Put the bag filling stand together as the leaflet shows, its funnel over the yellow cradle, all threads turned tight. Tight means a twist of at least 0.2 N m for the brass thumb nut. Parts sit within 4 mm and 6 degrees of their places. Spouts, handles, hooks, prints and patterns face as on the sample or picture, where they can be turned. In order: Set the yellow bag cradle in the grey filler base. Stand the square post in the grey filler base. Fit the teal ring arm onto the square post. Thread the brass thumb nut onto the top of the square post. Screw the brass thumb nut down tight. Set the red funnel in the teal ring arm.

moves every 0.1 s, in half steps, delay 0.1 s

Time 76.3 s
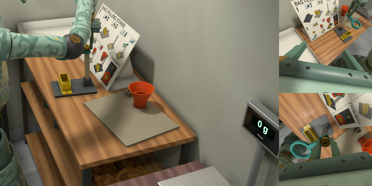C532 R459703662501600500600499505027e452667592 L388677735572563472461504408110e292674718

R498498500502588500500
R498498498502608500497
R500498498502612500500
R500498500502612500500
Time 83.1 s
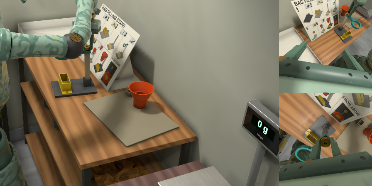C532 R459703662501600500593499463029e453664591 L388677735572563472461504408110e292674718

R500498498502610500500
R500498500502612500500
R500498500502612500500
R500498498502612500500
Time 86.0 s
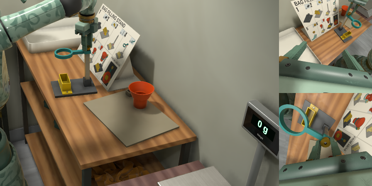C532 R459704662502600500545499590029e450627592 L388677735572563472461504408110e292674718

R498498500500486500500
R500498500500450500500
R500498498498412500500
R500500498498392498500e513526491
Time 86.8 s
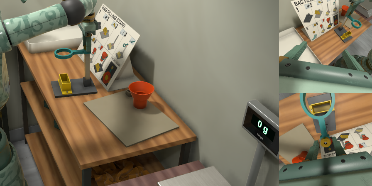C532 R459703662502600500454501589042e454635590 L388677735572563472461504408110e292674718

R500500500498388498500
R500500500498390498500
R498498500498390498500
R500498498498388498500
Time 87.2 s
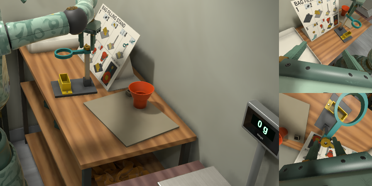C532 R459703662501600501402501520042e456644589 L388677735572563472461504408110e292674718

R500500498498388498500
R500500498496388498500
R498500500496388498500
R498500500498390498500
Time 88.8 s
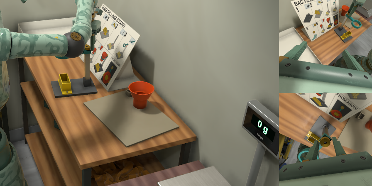C532 R459703662501600500597499477042e453666592 L388677735572563472461504408110e292674718

R500500498500472498500
hold
hold
R500498500500506500482
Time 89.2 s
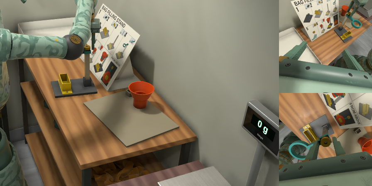C532 R459703662502600500600498507042e452668592 L388677735572563472461504408110e292674718

R500498500500516500500
R500500500500546500500
R498500500502576502500
R498500498502594502500
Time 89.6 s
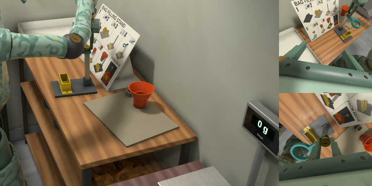C532 R459703662502600500599498485029e453666592 L388677735572563472461504408110e292674718

R500500498502598500500e507480493
R500500500502598500500
R500500500502598500500
R500500500502598500500
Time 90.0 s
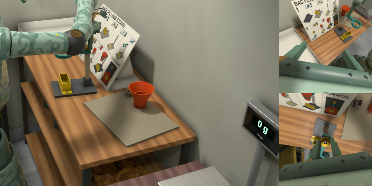C532 R459703662502600500573499431029e454662591 L388677735572563472461504408110e292674718

R500500500502596500500
R500500500502596500500
R500500498502598500500
R498500500502598502500
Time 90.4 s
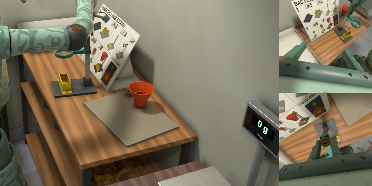C532 R459703662502600500512500401028e455657590 L388677735572563472461504408110e292674718

R500500500502596502504
R500502500502584502500
R500502498502570500500
R500502496500564500500
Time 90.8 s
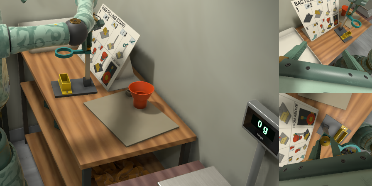C532 R459703662502600500450501414029e456652589 L388677735572563472461504408110e292674718

R500502496500562500490
R500502498502560502500
R500502498502556502500
R500502498500536500504
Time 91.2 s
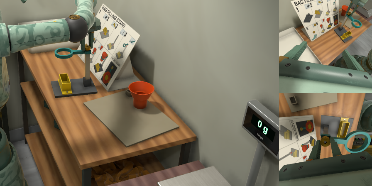C532 R459704662502600500418502443028e456648589 L388677735572563472461504408110e292674718

hold
R500502498500506500504
hold
hold
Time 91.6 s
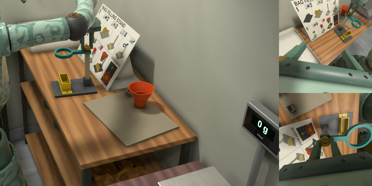C532 R459704662502600500410502456027e456647589 L388677735572563472461504408110e292674718

hold
R498502498500502500517
hold
hold
hold
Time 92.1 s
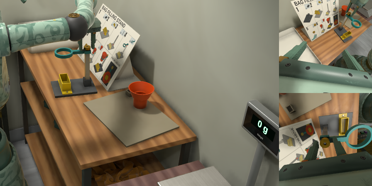C532 R459704662502600500410502457044e456647589 L388677735572563472461504408110e292674718

R500486500
R500466498
R509456487500496496500
R529464469497490488500
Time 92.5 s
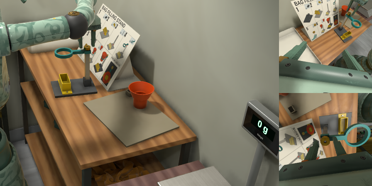C532 R459700662502600500410502457044e456646589 L388677735572563472461504408110e292674718

R550488449494482480497
R564516436494478474500
R572536429493476470500
R572542429491476471500
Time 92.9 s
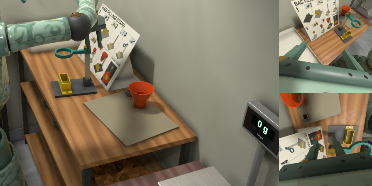C532 R472700649520598498419516444041e461645577 L388677735572563472461504408110e292674718

R572542429491476471497
R572540431493478470500
R572540429493478470500
R572542429491476471500
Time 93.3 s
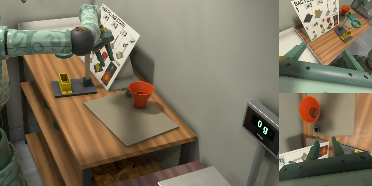C532 R485708637538593498432527432038e463650567 L388677735572563472461504408110e292674718

R570540431491476471500
R570538431493476470500
R568536433493476470497
R565536438493478472500
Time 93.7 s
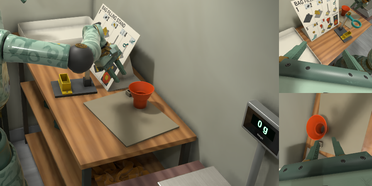C532 R500716622556583501451535420038e464658552 L388677735572563472461504408110e292674718

R555530447496482476500
R543522460496486482500
R526512476497492488500
R511504489499496494500
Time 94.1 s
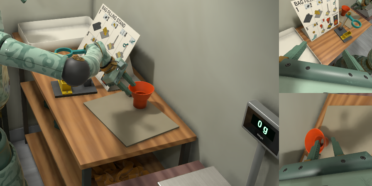C532 R511722613567574506467538414035e462663540 L388677735572563472461504408110e292674718

hold
hold
hold
R507510505
R517522512500500498500
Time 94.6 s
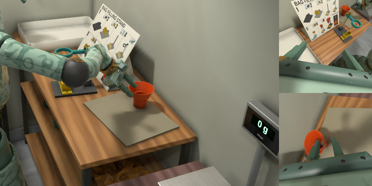C532 R512723612568573507468538413035e462664539 L388677735572563472461504408110e292674718

R524534518
R526540520500500498500
R522536518
R515528513
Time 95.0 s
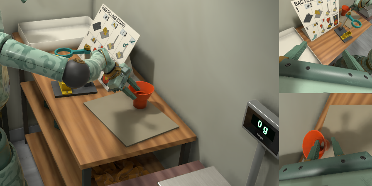C532 R516729615569572507468538413035e462668544 L388677735572563472461504408110e292674718

R511516507
R506508503
hold
hold
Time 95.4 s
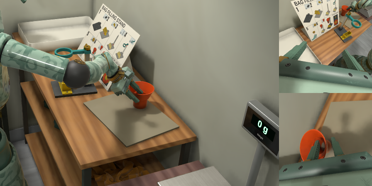C532 R519733617569572507469539413035e462670547 L388677735572563472461504408110e292674718

R498498498500500500465
hold
R500500500
hold
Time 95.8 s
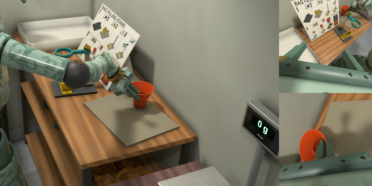C532 R518733617569572507469539413006e462670547 L388677735572563472461504408110e292674718

hold
hold
R498478500
R496454502
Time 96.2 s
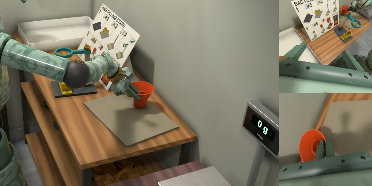C532 R518732617569572507469538413006e462670547 L388677735572563472461504408110e292674718

R490428505500498500500
R479416510500496500500
R466408519500492500500
R454408524500490500500
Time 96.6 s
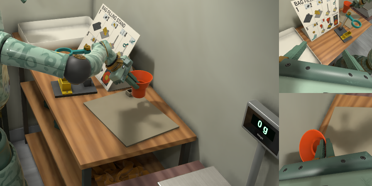C532 R514716619569572509471538412006e463662544 L388677735572563472461504408110e292674718

R445410531500486500500e506450499
R439416534500484500500e504450504
R431422536500484500500
R425428541500482502500
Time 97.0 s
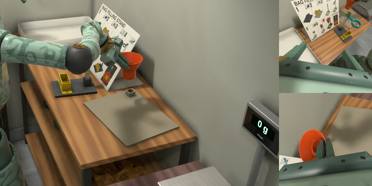C532 R504701625568572515480538410006e464655544 L388677735572563472461504408110e292674718

R420434544500480502500
R416440546500480500500
R414444546500480500500
R412446548500478502500
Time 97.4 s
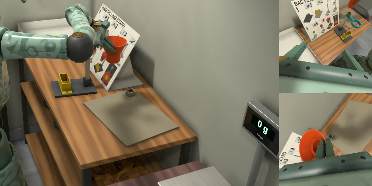C532 R485686635564572525494538408006e464644550 L388677735572563472461504408110e292674718

R410452548500478502500
R408458549500478500500
R404468551500478500500
R402480551498476502500
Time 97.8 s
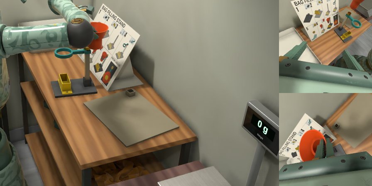C532 R469678644560573534506538408006e464638556 L388677735572563472461504408110e292674718

R408498547498478502500
R417512542500480502500
R437520532502484500500
R458520522500488500500
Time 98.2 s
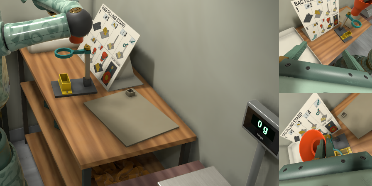C532 R450679654553573542521537409006e461635570 L388677735572563472461504408110e292674718

R477512510
hold
hold
hold
hold
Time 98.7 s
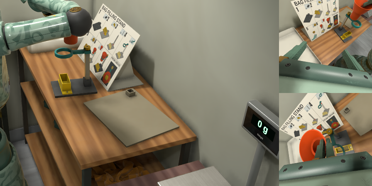C532 R447681655552574543523537410006e461635573 L388677735572563472461504408110e292674718

R490500483502500500500
R481502466
R474504454
R472508452500500498500
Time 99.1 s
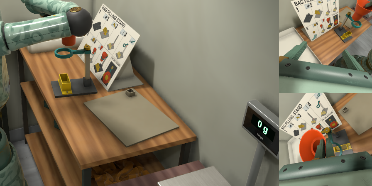C532 R444681651552573544524538410006e461634571 L388677735572563472461504408110e292674718

R479518466
R491526485
R498530496
R500530498
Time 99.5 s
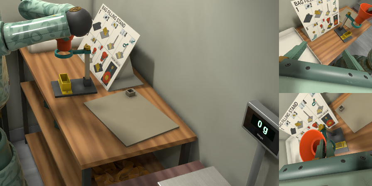C532 R441685645553573544524537410006e461634569 L388677735572563472461504408110e292674718

R498534498
R498542500
R500546500
R500546500e504546504
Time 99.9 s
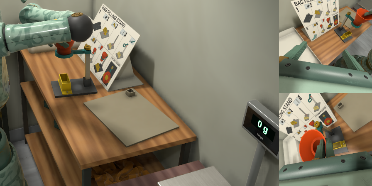C532 R441695645553573544524537410006e462641570 L388677735572563472461504408110e292674718

R500538498
R500528498
R498514498
hold
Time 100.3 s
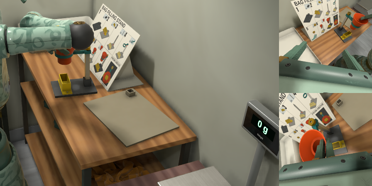C532 R441700645553572544524537410006e463647571 L388677735572563472461504408110e292674718

R500504500
R500504500500500502500
hold
hold
R502504500498500502524
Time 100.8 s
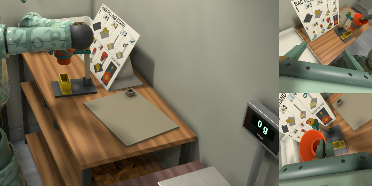C532 R441700645553572545524538411006e463647570 L388677735572563472461504408110e292674718

hold
hold
hold
R498494498
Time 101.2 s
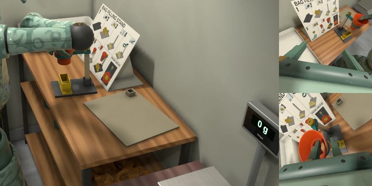C532 R441701645552573544524537410030e463647570 L388677735572563472461504408110e292674718

R501482494
R503466488500500500504
R502446480
R496432474500502500516
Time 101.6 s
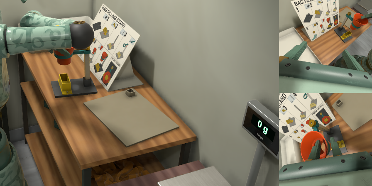C532 R441698644552573544524537410034e463645569 L388677735572563472461504408110e292674718

R487424473
R478420474500500500514
R474424474
R474432476500500500506
